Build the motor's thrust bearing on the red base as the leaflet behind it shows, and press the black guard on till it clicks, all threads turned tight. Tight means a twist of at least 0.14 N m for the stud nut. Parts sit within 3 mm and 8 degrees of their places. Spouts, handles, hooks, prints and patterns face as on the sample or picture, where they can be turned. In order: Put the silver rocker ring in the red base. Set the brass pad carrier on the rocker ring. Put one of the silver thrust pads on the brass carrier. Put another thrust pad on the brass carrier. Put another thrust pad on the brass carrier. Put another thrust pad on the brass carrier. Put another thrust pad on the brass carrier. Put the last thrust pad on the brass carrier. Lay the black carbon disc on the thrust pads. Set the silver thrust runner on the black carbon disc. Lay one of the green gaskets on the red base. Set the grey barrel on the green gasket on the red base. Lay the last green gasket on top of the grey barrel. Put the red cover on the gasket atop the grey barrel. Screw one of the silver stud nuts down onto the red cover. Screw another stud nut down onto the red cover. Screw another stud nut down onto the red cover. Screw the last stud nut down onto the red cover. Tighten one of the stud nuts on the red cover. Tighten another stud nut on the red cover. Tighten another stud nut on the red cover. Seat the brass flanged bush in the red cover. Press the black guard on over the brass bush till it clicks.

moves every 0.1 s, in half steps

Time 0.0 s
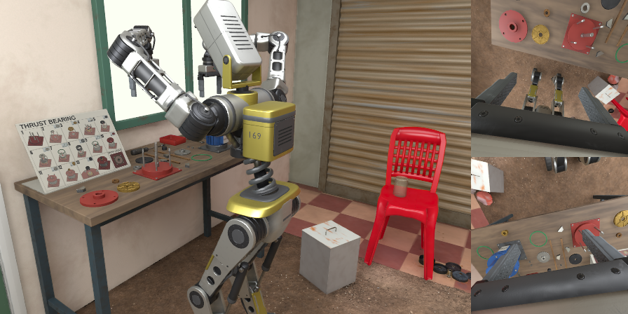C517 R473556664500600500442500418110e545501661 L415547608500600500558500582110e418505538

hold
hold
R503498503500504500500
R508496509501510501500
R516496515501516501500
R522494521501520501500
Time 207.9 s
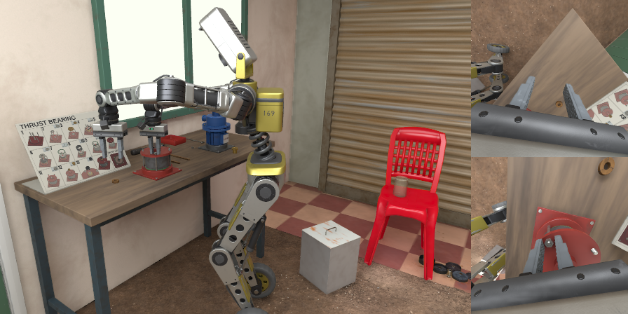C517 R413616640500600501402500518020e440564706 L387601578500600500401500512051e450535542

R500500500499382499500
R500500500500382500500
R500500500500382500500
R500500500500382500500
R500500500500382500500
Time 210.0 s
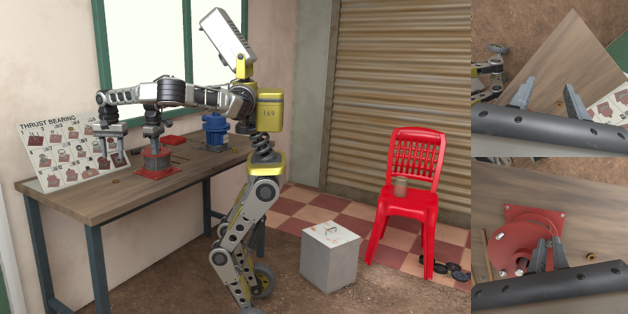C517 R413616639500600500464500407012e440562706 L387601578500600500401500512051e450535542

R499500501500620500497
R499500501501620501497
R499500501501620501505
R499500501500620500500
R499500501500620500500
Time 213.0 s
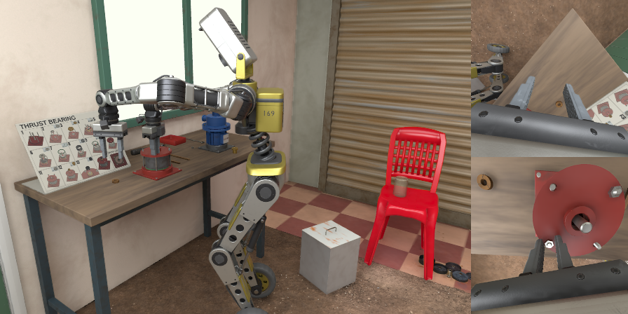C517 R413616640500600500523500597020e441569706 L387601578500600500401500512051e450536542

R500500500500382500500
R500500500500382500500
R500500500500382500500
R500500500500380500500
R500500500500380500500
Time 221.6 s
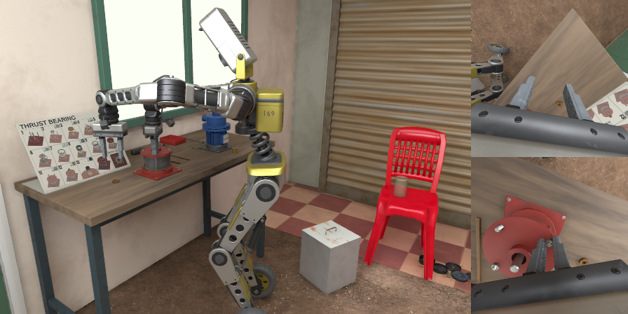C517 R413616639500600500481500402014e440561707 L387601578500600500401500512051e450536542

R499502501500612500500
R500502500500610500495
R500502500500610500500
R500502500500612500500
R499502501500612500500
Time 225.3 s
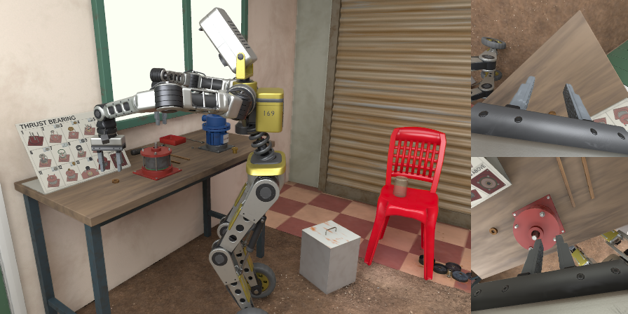C517 R416588668500600500574500567023e445547730 L385613575500600500400500501051e447540543

R512462603e545470583
R513470604e551474580
R513476604e556482576
R513484607
R514488608
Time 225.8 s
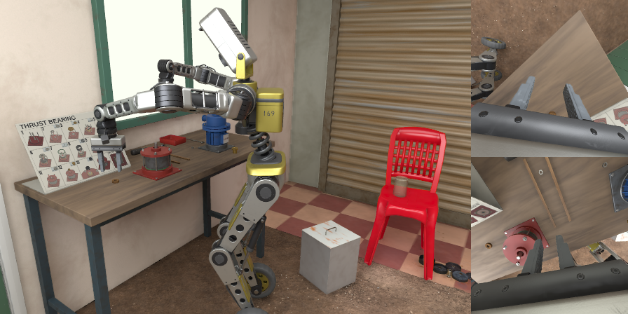C517 R420581696500600500574500567023e459542752 L385613575500600500400500501051e447540543

R514492608
R513494604
R511498590
R508500571
R504502540
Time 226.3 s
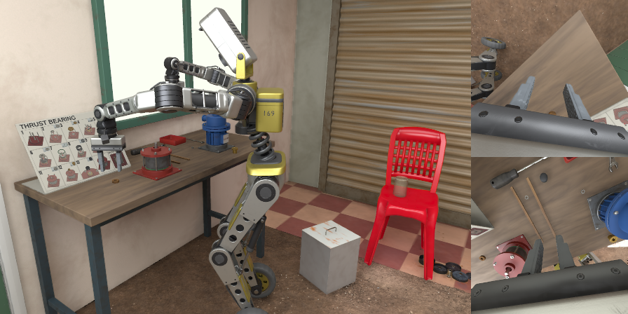C517 R423580719500600500574500567023e474545765 L385613575500600500400500501051e447540543

hold
R500500500
hold
hold
B499500495
B498500486
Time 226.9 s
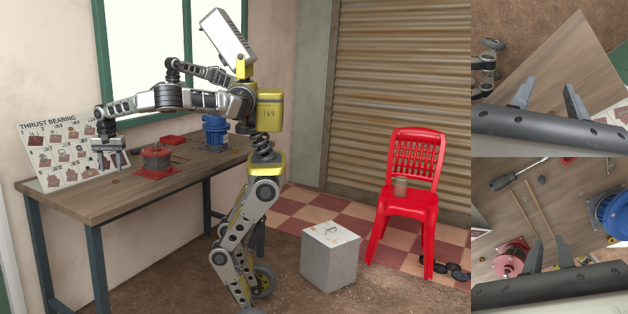C517 R424580721500600500575500566023e475545766 L385613576500600500400500502051e447540543

B497500475
R501500501 L500498503 B496500464
B495500455
R501500501 B494500446
L499500501 B493501439
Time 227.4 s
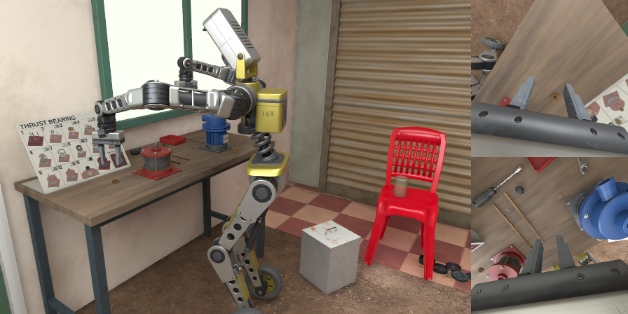C517 R439580735500600500584500554023e495545771 L378613599500600500402500517051e436540554

R501500501 L499500501499502501500 B492501432
B491501427
L501500501 B491500423
B491500420
B491501418
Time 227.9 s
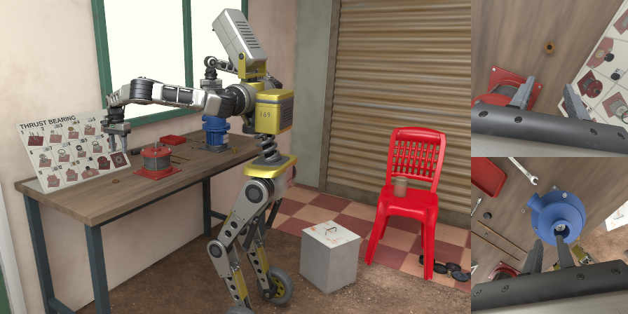C517 R472580753500600500596500528023e534545772 L375613639500600500411500545051e418540580

B491501418
B491501420
B491501423
B491501427
B492500433
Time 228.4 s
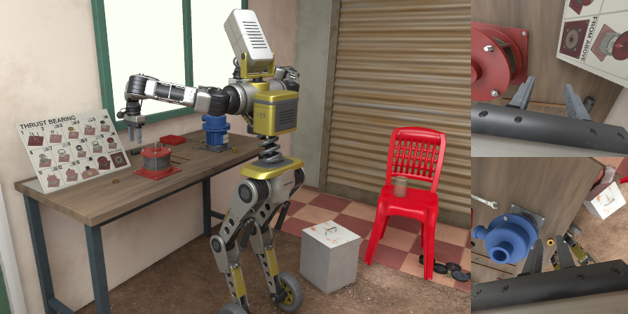C517 R508580760500600500600500500023e575545761 L383613679500600500427500568051e408540611

B493500440
B494500447
L499500499 B495500456
B496500465
R497500500 L499500499 B497500475
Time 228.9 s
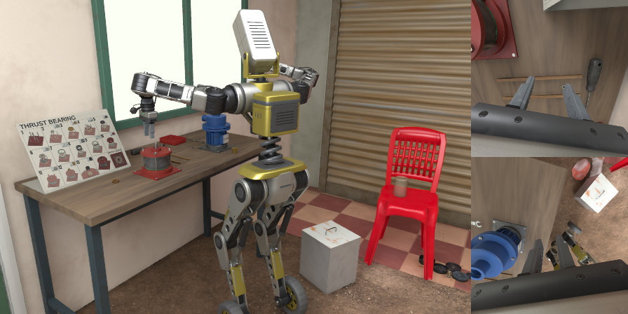C517 R531580760500600500598500483023e598545748 L394613701499600500440500580051e407540632

L499500499 B498500486
R497500500 L497500497 B500500492
B500500484
L501500501 B500500469
B500500458
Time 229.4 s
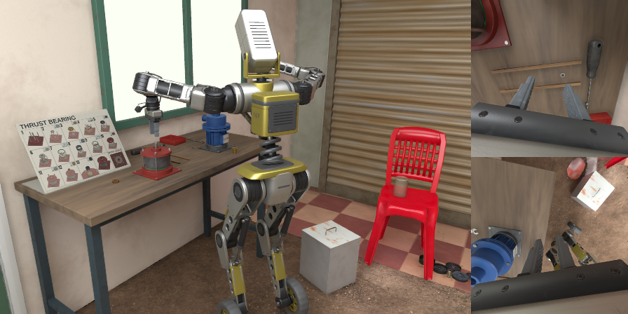C517 R540580760500600500597500475023e605545743 L399613711499600500446500584051e407540639

R503500500 B500500461
B500500476
hold
L497502497
hold
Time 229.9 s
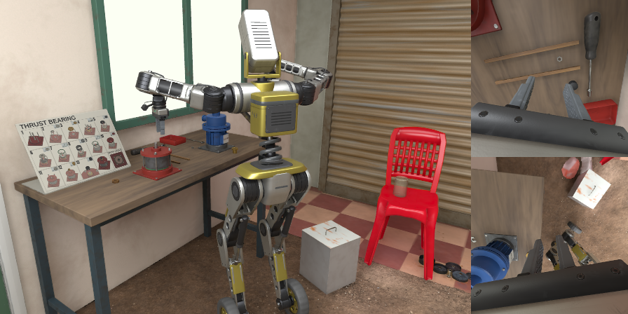C517 R547580759500600500595500470023e613545737 L403613719499600500451500587051e407540649

L500500500
R500500500
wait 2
L489524502500488500475
L478550506500476500500
L470570508500468500500
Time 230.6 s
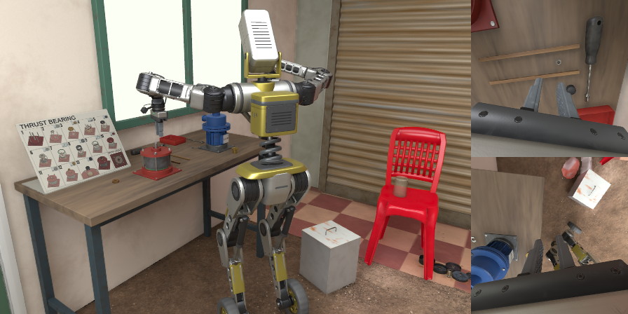C517 R547580759500600500595500470023e613545738 L401618719499600500444500583026e407542651

L468572510500466500500
L471566507500468500500
L477552504501474499500
L487528504501486499500
L496508501
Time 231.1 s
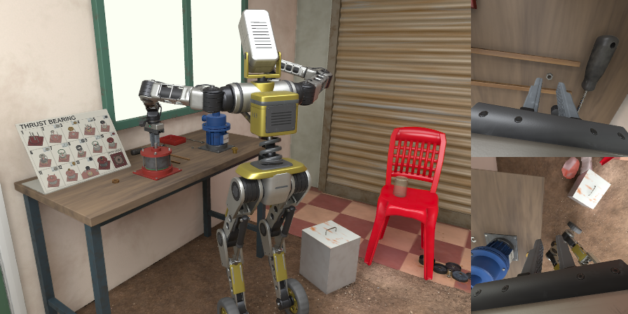C517 R547580759500600500595500470023e613545738 L395633721501600500425501567026e408550656

L500500500
hold
L500502500
L501518499500506503500
L501534499500512503500
L501540499500512500500
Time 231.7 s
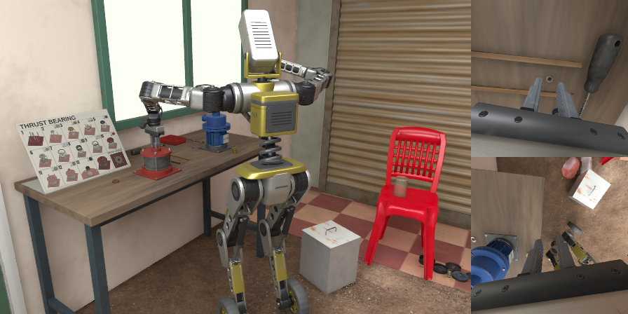C517 R547580759500600500595500470023e613545738 L395636721499600500428500570026e408552656

L499536499500506500500
L500526500
L500518500
hold
hold
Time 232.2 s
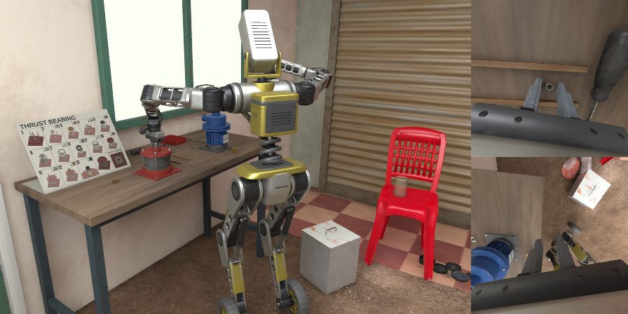C517 R547580759500600500595500470023e613545738 L395643721499600500430500572026e409555658

hold
L500500500500502500474
L499500501
L500500503500500500500
L501500501
hold
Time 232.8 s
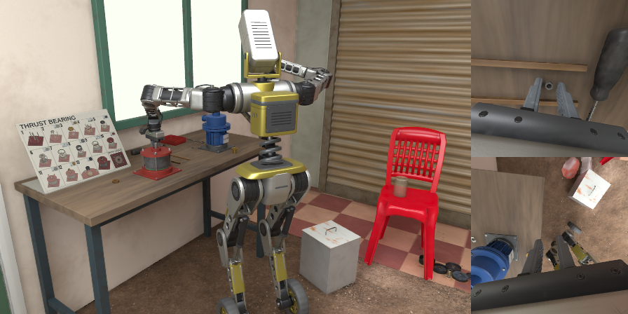C517 R547580759500600500595500470023e613545738 L395643721499600500431500572014e409555658

hold
hold
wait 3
L501470489500488500500
L500438473500472500500
L501418456500454500500
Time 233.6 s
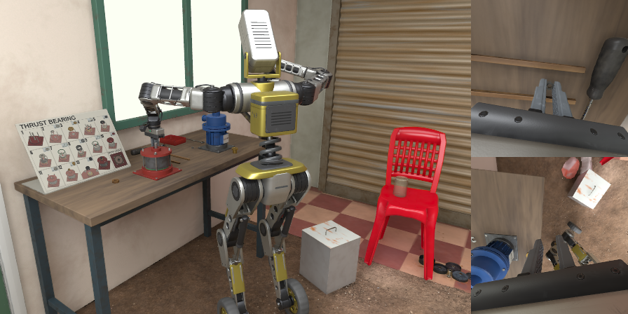C517 R547580759500600500595500470023e613545738 L395636719499600500424499565012e407551654

L502418442499440499500
L500422435499434499500
L502428434499432499500
L502434434500432500500
L500442435500432500500
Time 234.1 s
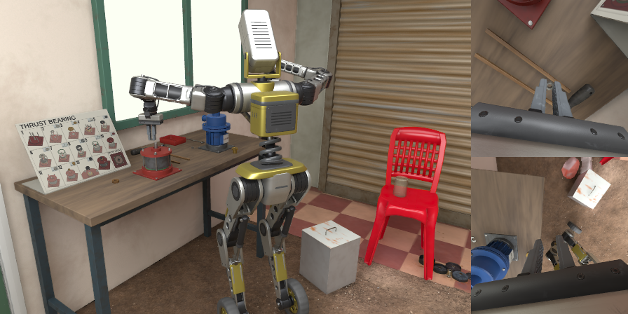C517 R547580759500600500595500470023e613545738 L395616702499600500401499512012e403543632

L500454435499432499500e497516425
L502464436499432499500
L500474435499430499500
L500480435500430500500
L500488435500432500500
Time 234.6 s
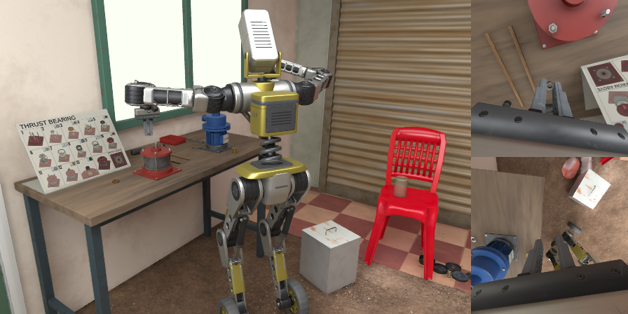C517 R547580759500600500595500470023e613545738 L396607685500600500413500451012e404548613

L500494435499432499500
L500500435499432499500
L500504435499432501500
L500510435499432501500
L502512436499432499500e527538446
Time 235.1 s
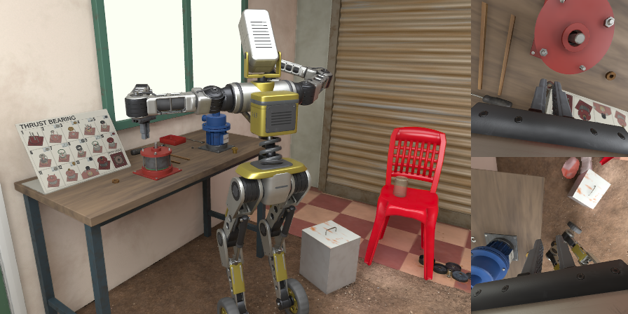C517 R547580759500600500595500470023e613545738 L396607667499600500458500409012e409557597

L500516435499432499500e531544445
L500518438500434500500
L501518448500446500500
L499514460500458500500
L500508479500476500500
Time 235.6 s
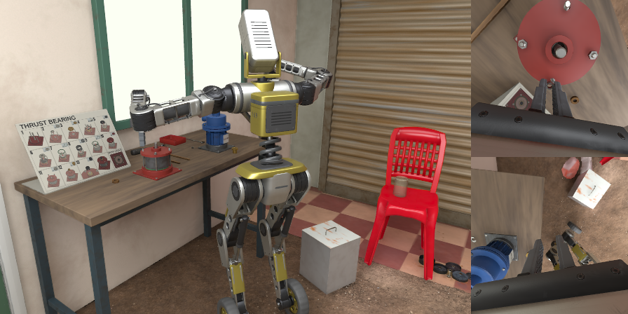C517 R547580759500600500595500470023e613545738 L396611653500600500510500401012e417566584

hold
hold
hold
L499506499
L499512499499502499500
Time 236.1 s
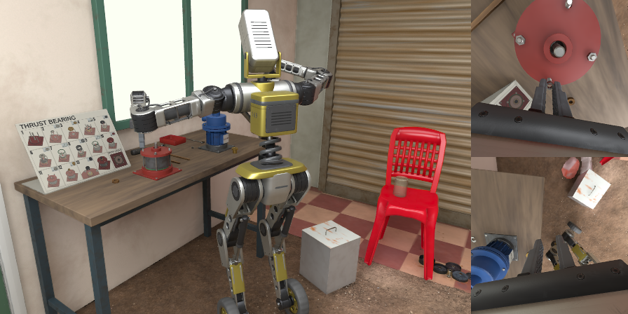C517 R547580759500600500595500470023e613545738 L396612652500600500514500401012e417566583

L499514499
L500514500
L500512500
L500510500
L500506500
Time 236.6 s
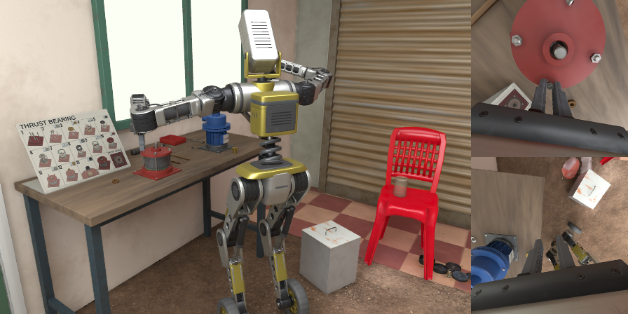C517 R547580759500600500595500470023e613545738 L396615652501600500513500401012e417566583

hold
hold
L500504500500546500506e501506499
L500504500500590500500
L500504500500610500500
L499504499500612500500e500498500
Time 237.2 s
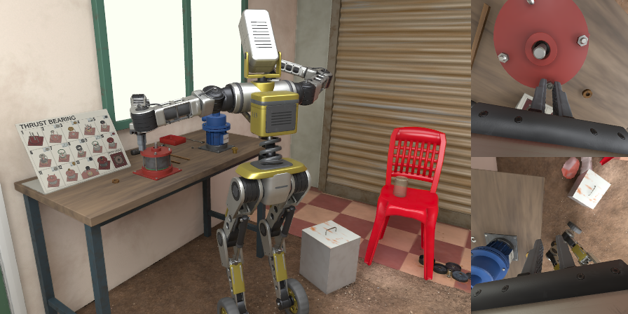C517 R547580759500600500595500470023e613545738 L396615652500600500463500407012e417566583

L500504497500614500500
L500504497500614500500e501502499
L500504497500612500500
L499504499500612500500
L499504499499612499500e499498501
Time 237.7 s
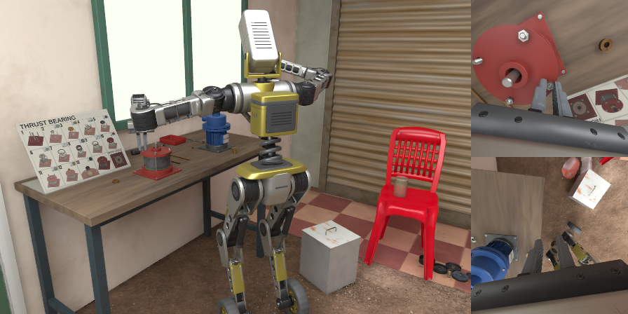C517 R547580759500600500595500470023e613545738 L396615652500600500401500483012e417565583

L499504499499614499500
L499504499500614500500
L497504497500612500500e501500499
L497504497500612500500
L497504497500612500500
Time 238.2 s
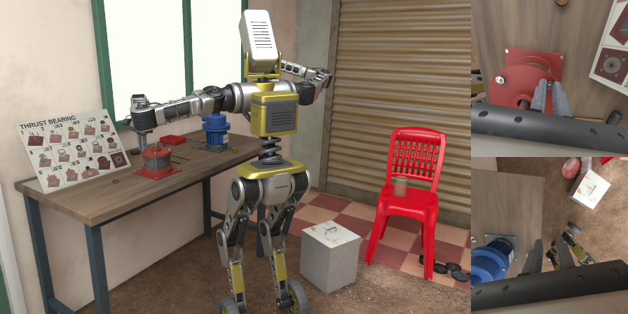C517 R547580759500600500595500470023e613545738 L396615652501600500434500575012e417565583

L497504497499612501500e500500500
L497504497499612501500
L497504500500614500500
L497504500500614500500e500500500
L497504500500612500500
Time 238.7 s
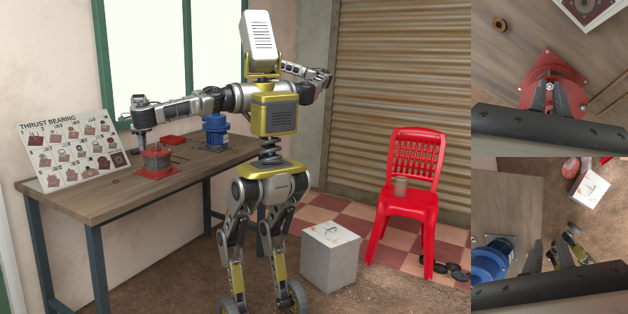C517 R547580759500600500595500470023e613545738 L396616652500600500530500595012e417564583

L497504500500604500500
L497504500500568500500
hold
L497504500500506500500
hold
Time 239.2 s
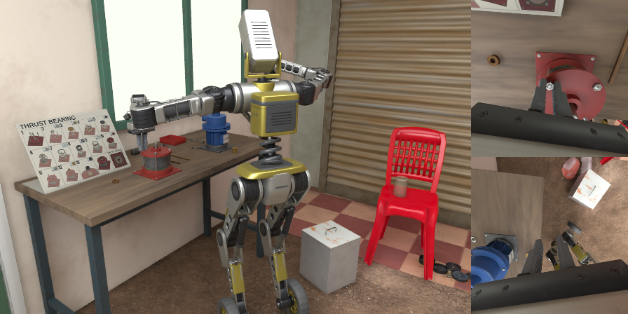C517 R547580759500600500595500470023e613545738 L396616652500600500572500569012e417563583

hold
L500500500
hold
hold
hold
L497502500500496500510
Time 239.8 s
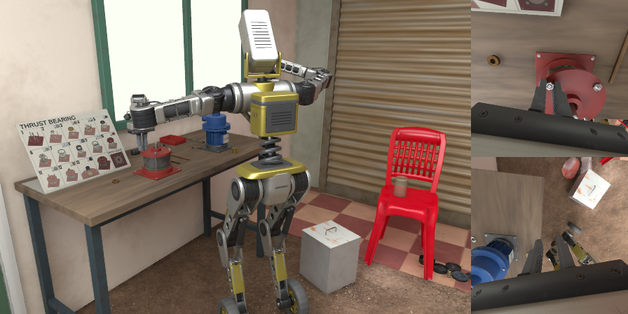C517 R547580759500600500595500470023e613545738 L396616652500600500573500569012e417563583

L497502500500484500508
L500502500500446500500
L500500500500406500500e500500500
L500500500500386500500
L500500500499382501500e500504500
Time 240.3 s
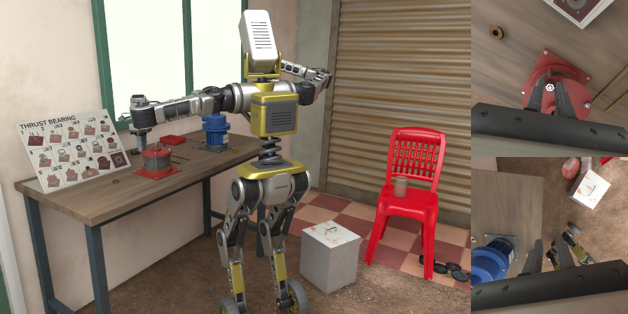C517 R547580759500600500595500470023e613545738 L396616652500600500522500598020e417563583

L500500500499382501500
L499500501501382501500e501508501
L500500500501382501500
L500500500500382500500
L500500500500382500500e500502500
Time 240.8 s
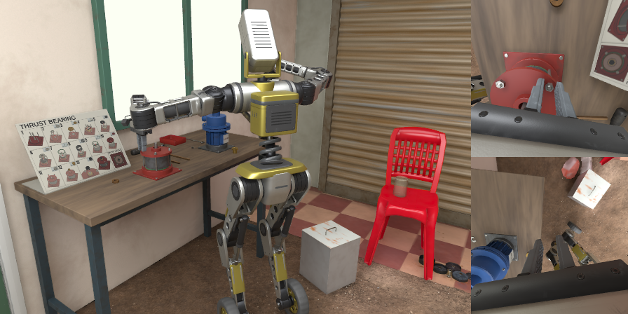C517 R547580759500600500595500470023e613545738 L396616651500600500424500565020e417564583

L500500500500380500500
L500500500500380500500e501508499
L500498500500382500500
L500500500500382500500
L500500500500382500500e500500500
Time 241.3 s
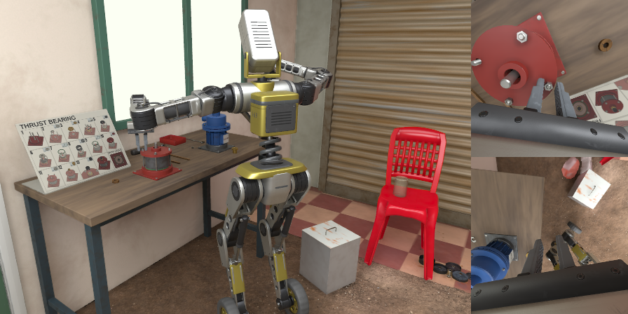C517 R547580759500600500595500470023e613545738 L396616652500600500407500464020e417564583

L500500500499382501500
L500500500499382501500e500504500
L501500501500382500500
L500500500501380501500e503508497
L500500500500380500500
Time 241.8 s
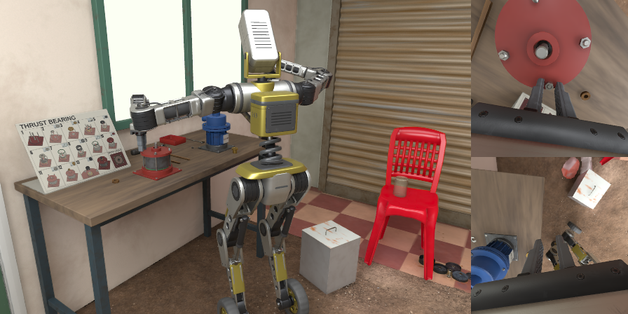C517 R547580759500600500595500470023e613545738 L396616652500600500489500401020e417565583

L500500500500382500500e500506503
L500500500500382500500
L500500500500382500500e501506499
L500500500500382500500
L500500500500388500500
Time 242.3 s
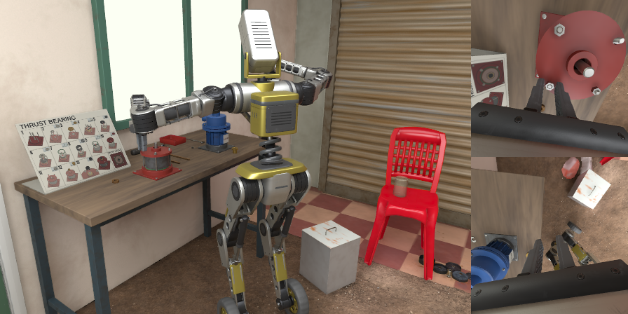C517 R547580759500600500595500470023e613545738 L396616652500600500582500443020e418566583

L500500500500428500500e500504503
hold
hold
hold
L501500499500548500489
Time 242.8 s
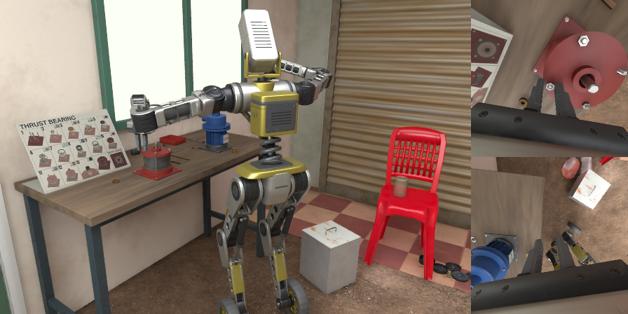C517 R547580759500600500595500470023e613545738 L396616652500600500596500472020e418567583

L501500499500596500500
L500500500500618500500e499496501
L500500500499620499500
L500500500500620500500e500500500
L500500500500620500500
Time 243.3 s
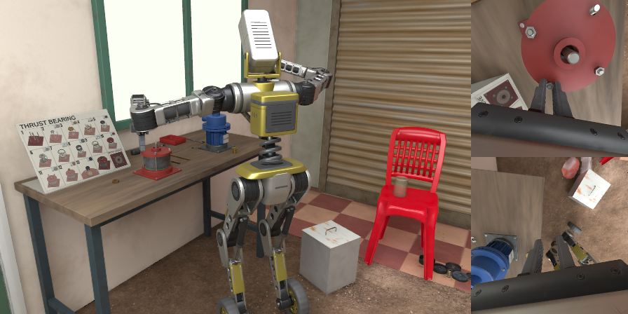C517 R547580759500600500595500470023e613545738 L396616652500600500529500404012e417565583

L500500500500620500500e500500500
L500500500500620500500
L501500499500618500500e500500500
L500500497500618500500
L500500497500620500500e501502499
